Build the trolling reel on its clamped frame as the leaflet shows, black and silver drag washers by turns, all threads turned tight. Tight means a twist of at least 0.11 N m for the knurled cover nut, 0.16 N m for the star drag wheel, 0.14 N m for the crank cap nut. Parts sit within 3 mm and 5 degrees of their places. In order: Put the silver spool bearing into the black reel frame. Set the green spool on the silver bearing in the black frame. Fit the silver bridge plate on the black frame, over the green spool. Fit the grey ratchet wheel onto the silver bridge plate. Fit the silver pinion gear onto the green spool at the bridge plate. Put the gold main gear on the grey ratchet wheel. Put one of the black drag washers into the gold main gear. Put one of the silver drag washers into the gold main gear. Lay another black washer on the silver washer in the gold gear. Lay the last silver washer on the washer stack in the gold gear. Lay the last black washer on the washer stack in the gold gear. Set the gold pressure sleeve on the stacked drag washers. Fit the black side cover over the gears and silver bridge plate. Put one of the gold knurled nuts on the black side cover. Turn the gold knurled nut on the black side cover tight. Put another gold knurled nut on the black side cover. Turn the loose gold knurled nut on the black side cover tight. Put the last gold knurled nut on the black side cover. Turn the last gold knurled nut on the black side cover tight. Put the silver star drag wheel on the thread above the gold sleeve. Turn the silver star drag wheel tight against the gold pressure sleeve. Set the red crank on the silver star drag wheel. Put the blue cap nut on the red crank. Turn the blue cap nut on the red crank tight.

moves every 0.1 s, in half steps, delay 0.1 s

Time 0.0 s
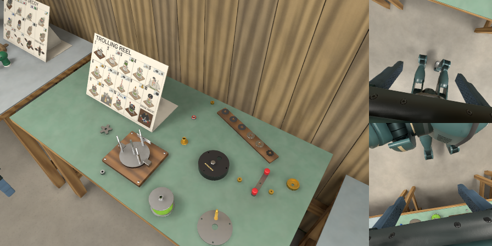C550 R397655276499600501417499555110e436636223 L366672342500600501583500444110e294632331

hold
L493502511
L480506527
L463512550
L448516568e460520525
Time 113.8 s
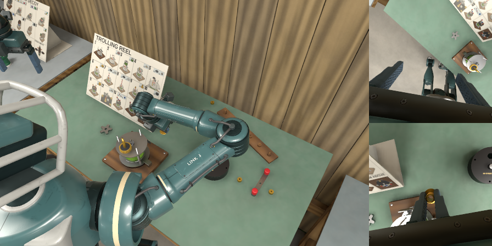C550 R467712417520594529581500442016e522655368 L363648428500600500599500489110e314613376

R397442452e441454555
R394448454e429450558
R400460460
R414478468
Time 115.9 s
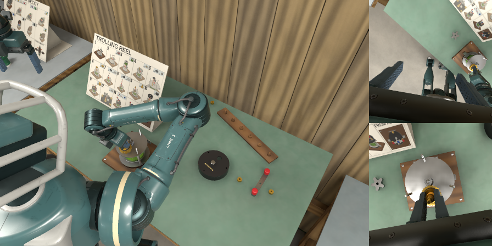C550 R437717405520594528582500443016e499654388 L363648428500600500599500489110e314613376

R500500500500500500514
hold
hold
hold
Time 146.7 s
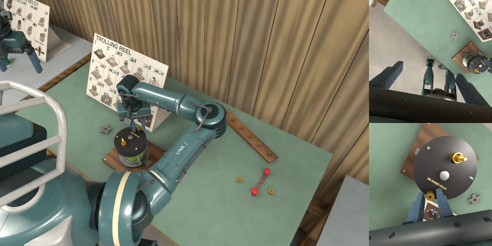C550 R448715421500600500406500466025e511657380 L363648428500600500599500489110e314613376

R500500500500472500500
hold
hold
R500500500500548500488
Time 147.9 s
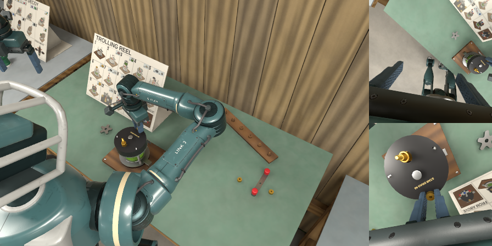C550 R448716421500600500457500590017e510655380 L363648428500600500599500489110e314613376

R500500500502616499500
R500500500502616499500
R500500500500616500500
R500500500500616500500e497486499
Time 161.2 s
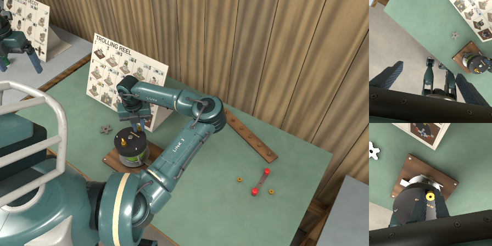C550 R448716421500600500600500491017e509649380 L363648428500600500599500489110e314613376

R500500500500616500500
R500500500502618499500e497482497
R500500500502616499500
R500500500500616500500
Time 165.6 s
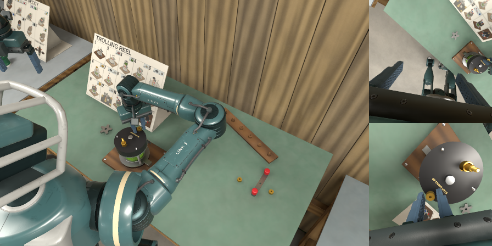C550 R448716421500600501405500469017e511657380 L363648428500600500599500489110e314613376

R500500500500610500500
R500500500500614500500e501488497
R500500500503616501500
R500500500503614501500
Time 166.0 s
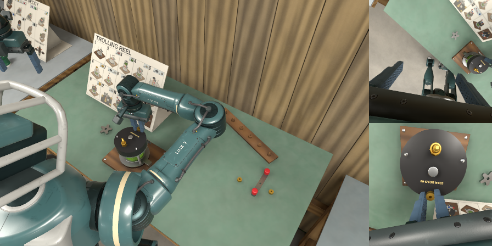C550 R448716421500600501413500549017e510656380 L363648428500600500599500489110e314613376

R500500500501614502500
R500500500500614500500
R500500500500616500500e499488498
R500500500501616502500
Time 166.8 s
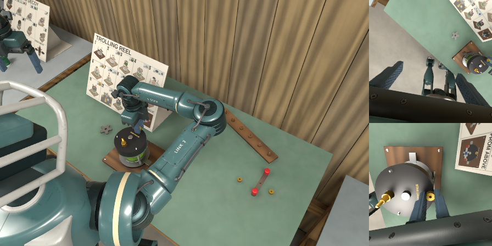C550 R448716421500600500557500582017e510653380 L363648428500600500599500489110e314613376

R500500500502616499500
R500500500500616500500
R500500500500614500500
R500500500502614499500e496486499
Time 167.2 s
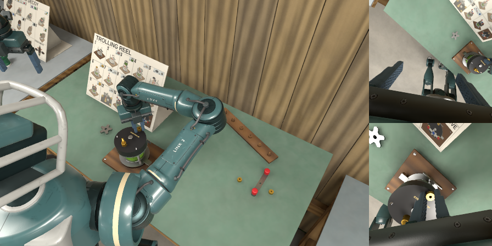C550 R448716421500600500599500513017e509651380 L363648428500600500599500489110e314613376

R500500500502616499500
R500500500501616502500
R500500500501616502500e499484496
R500500500500610500500
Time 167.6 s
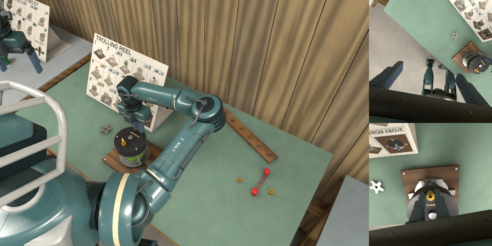C550 R448716421500600501576501435018e509648379 L364648428500600500599500489110e314613376

R500500500500570500500
hold
R500500500500504500500
hold
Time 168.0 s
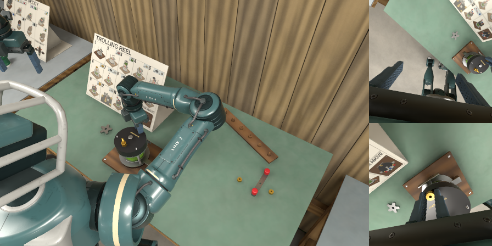C550 R448716421500600501553501415017e508647379 L363648428500600500599500489110e314613376

hold
R502500499500546500500
R502498499500594500500
R502498499500614500500
R500500500500608500500
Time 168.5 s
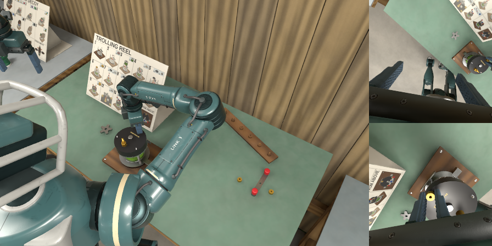C550 R448716421500600500503500400017e508646379 L363648428500600500599500489110e314613376

R500500500500568500500e495484498
R500500500500526500500
hold
hold
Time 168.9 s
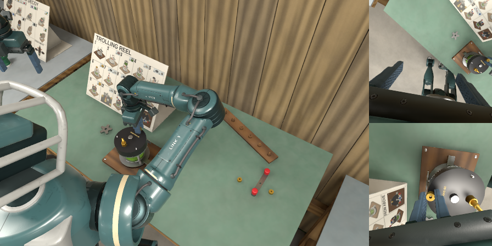C550 R448716421500600500473500404017e507644379 L363648428500600500599500489110e314613376

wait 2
R500500500500502500500
R500500500500508500500
R500500500502516499500
R500500500502520499500
R497500499500518500500e493482498
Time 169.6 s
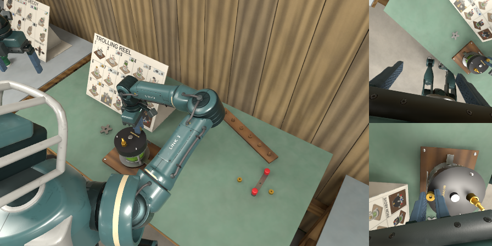C550 R448716421500600501464501407017e507643379 L363648428500600500599500489110e314613376

R492502495498516501500e466438495
R497500497498518501500e442400487
R501500497500520500500e439408484
R502498499500520500500e453438487
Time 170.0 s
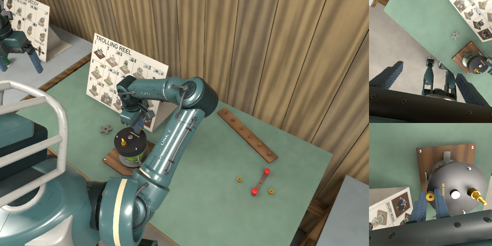C550 R448716421500600501452501412017e498628377 L363648428500600500599500489110e314613376

R502498499500512500500
hold
R502498499
hold
R502498499500500500510
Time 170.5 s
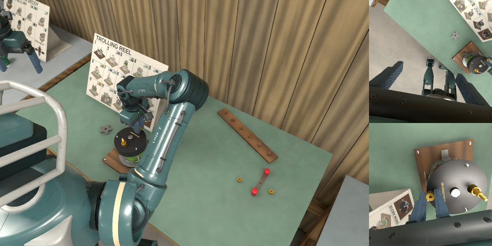C550 R448716421500600501447500415017e495624376 L363648428500600500599500489110e314613376

R502498499500500500508
R502500499500490500500
R500500500499450498500
R498500501499410498500
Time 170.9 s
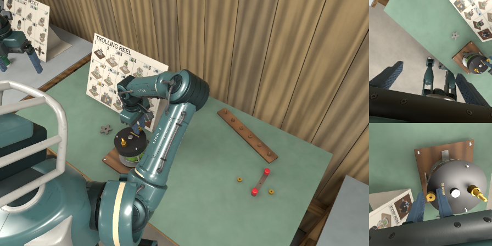C550 R448716421500600501453501411025e496625376 L363648428500600500599500489110e314613376

R498500501500388500500e531542508
R498502501498382501500
R500502500500380500500
R498500501500382500500
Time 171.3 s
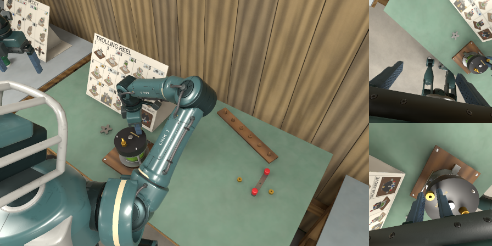C550 R448716421500600500532500405025e502633378 L364648428500600500599500489110e314613376

R498500501499382498500
R501500502499388498500
R500500500500430500500
R500500500500472500500
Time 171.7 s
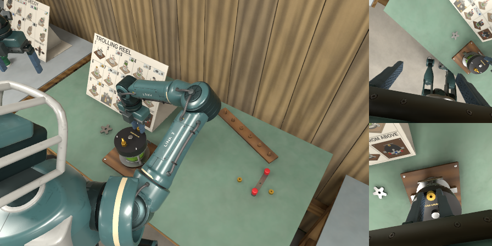C550 R448716421500600501591500458025e504638378 L363648428500600500599500489110e314613376

hold
R500500500
R500500500500502500475
hold
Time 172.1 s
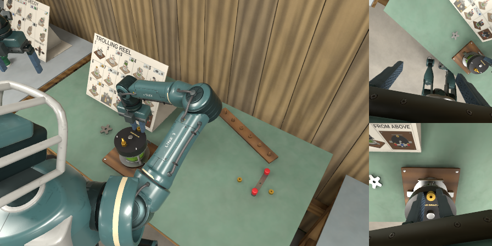C550 R448716421500600501593500463024e504638378 L363648428500600500599500489110e314613376

R500500500500500500500
hold
hold
hold
R498500501500516500500
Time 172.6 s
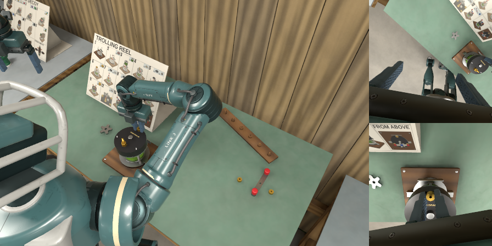C550 R448716421500600501593500462017e504638378 L364648428500600500599500489110e314613376

R498500501501530502500
R497500499501538502500
R497500499500538500500
R498500501500530500500
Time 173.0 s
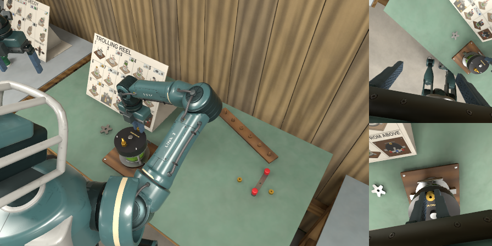C550 R448716421500600501581500442017e504637378 L364648428500600500599500489110e314613376

R498500501500520500500
R498500501500514500500e496492499
R498500501500514500500
R498500501500514500500
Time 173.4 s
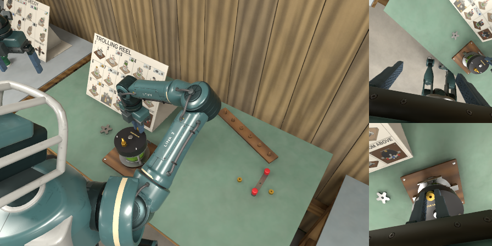C550 R448716421500600501574500433017e503636378 L364648428500600500599500489110e314613376

R498500501501514502500
R498500501501514502500
R498500501500514500500
R498500501500514500500
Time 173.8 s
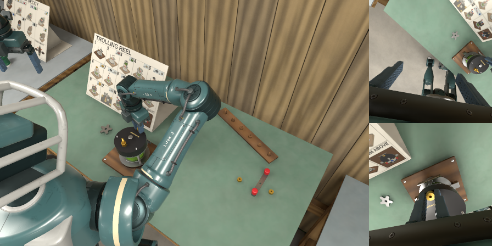C550 R448716421500600501567500426017e503635378 L364648428500600500599500489110e314613376

R500500500500514500500
R500500500500514500500
R501500502500516500500
R501500502500524500500
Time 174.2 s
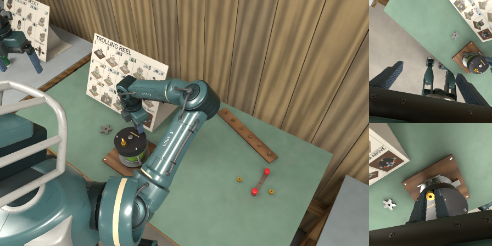C550 R448716421500600500559500419017e503635378 L363648428500600500599500489110e314613376

R500500500500530500500
R498500501500522500500
hold
hold
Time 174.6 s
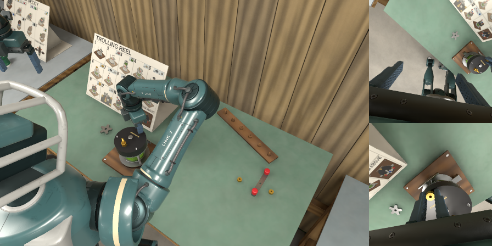C550 R448716421500600500547500412017e502634378 L363648428500600500599500489110e314613376

R500500500501524502500
R500500500501546502500
R500500500500556500500
R500500500500488500500
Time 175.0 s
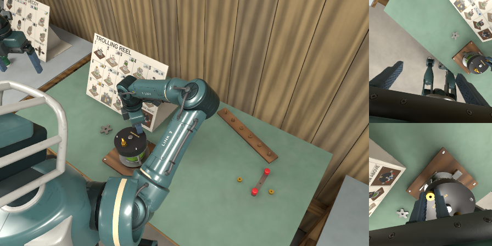C550 R448716421500600500522500403017e502633378 L363648428500600500599500489110e314613376

hold
hold
hold
hold
R500500500500540500500
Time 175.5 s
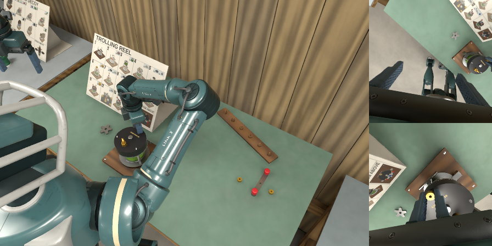C550 R448716421499600500537501407017e503634378 L363648428500600500599500489110e314613376

R500500500500582500500
R500500500500600500500e483474495
R500500500502594499500
R500500500502562499500
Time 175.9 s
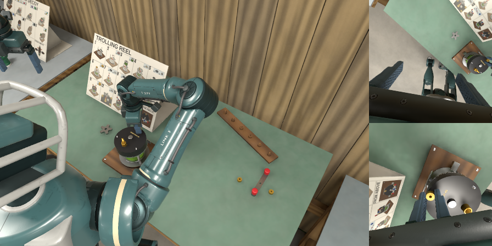C550 R448716421500600501483501402017e500630377 L363648428500600500599500489110e314613376

hold
hold
hold
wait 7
R500500500500500500511
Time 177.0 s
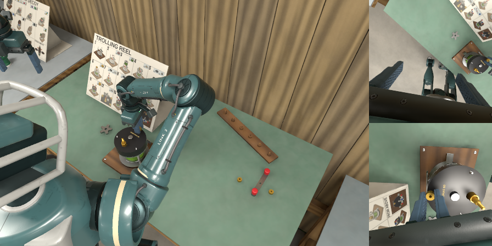C550 R448716421500600501466501406017e499629377 L363648428500600500599500489110e314613376

hold
hold
hold
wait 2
R500500500500474500500
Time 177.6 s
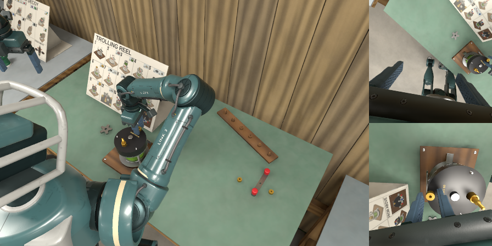C550 R448716421500600501466501406028e499629377 L363648428500600500599500489110e314613376

R500500500500430500500
R500500500500398500500
R500500500500386500500
R500500500499386498500
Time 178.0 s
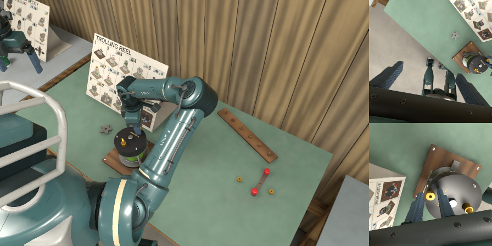C550 R448716421499600501518501402028e503634377 L363648428500600500599500489110e314613376

R500500500499410498500
R500500500500454500500
R500500500
hold
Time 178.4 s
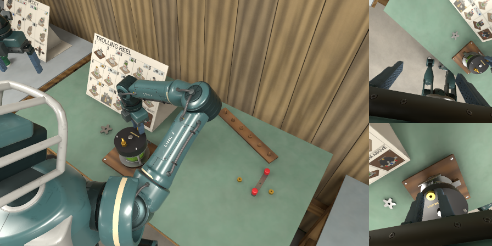C550 R448716421499600501564501424028e504636378 L363648428500600500599500489110e314613376

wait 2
R498500501500500500472
hold
R500500500
hold
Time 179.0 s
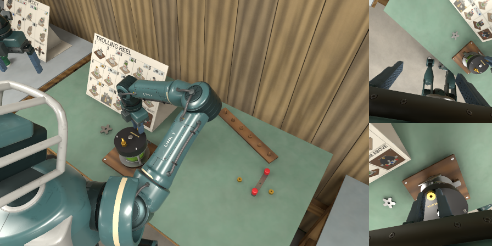C550 R448716421499600501564501423017e504636378 L363648428500600500599500489110e314613376

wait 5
R500500500
hold
hold
R500500500502508499500
R500500500502520499500
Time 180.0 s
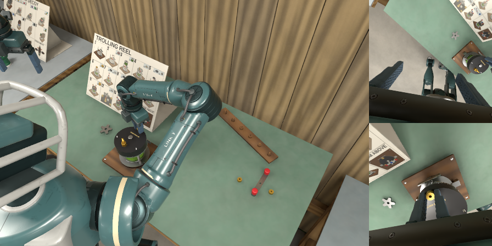C550 R448716421499600501563501422017e504636378 L363648428500600500599500489110e314613376

R500500500500530500500
R500500500500498500500
hold
hold
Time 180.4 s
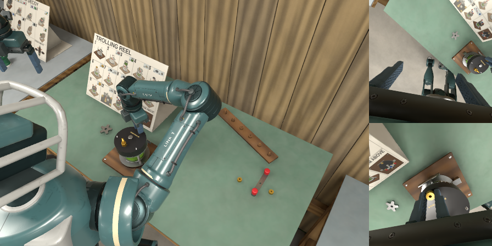C550 R448716421500600502560502420017e504636378 L363648428500600500599500489110e314613376

hold
hold
R500500500500500500511
hold
hold
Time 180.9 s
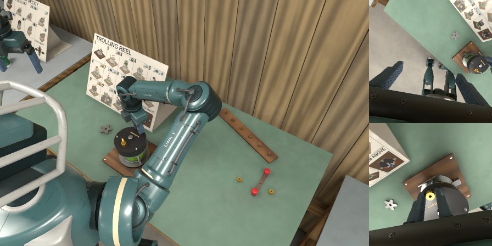C550 R448716421500600502560501420028e504636378 L363648428500600500599500489110e314613376

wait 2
R500500500500498500500
R500500500500496500500
R501500502500496500500
hold
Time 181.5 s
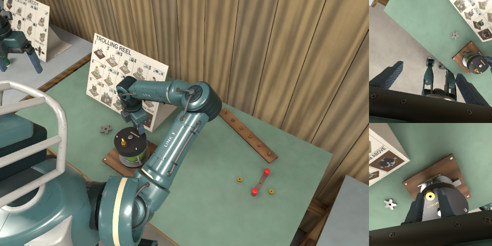C550 R448716421500600502562501421028e504636378 L363648428500600500599500489110e314613376

hold
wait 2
R498500501500500500472
hold
hold
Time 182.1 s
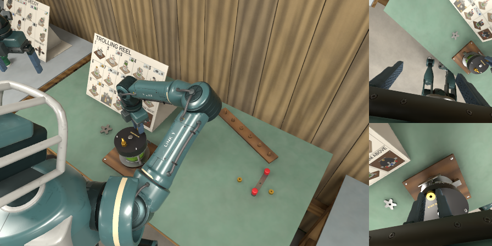C550 R448716421500600501562501421017e504636378 L364648428500600500599500489110e314613376

R498500501
hold
hold
hold
R500500500
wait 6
R500500500500504500500
R500500500500512500500
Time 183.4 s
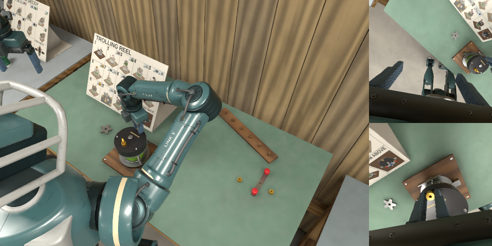C550 R448716421500600501561501421017e504636378 L363648428500600500599500489110e314613376

R500500500500520500500
R500500500500520500500
R500500500500516500500
R500500500500510500500
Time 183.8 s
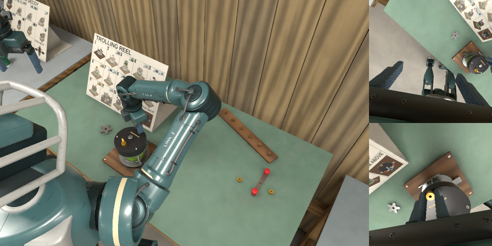C550 R448716421500600501551501414017e504636378 L363648428500600500599500489110e314613376

R500500500500508500500
R500500500500508500500
R500500500500512500500
R500500500500518500500
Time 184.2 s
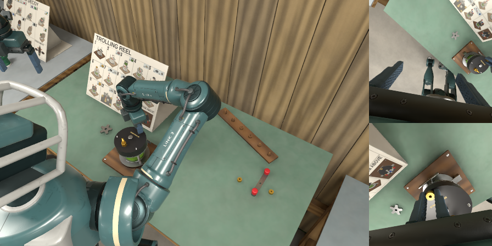C550 R448716421500600501545501411017e503635378 L363648428500600500599500489110e314613376

R500500500501522502500
R500500500501522502500
R500500500500522500500
R500500500500522500500
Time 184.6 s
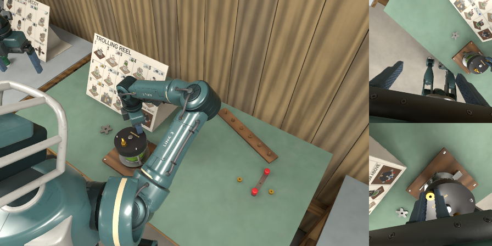C550 R448716421500600501531501405017e503635378 L363648428500600500599500489110e314613376

R500500500500518500500
R500500500500496500500
hold
hold
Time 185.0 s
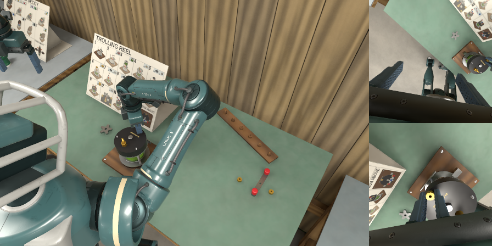C550 R448716421500600501528501404017e503635378 L363648428500600500599500489110e314613376

hold
hold
R500500500500498500511
hold
R500500500500500500500
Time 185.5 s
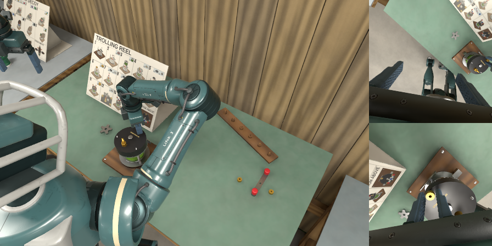C550 R448716421500600501529501404028e503635378 L363648428500600500599500489110e314613376

hold
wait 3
R500494500500500500503
R504476499500496500500
R513458495500490500500
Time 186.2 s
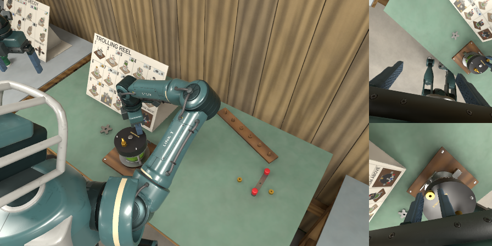C550 R448714421500600501530501405031e503634377 L363648428500600500599500489110e314613376

R539458484500478500500
R568472471500466500500
R598492460499450498500
R617508453499436498500
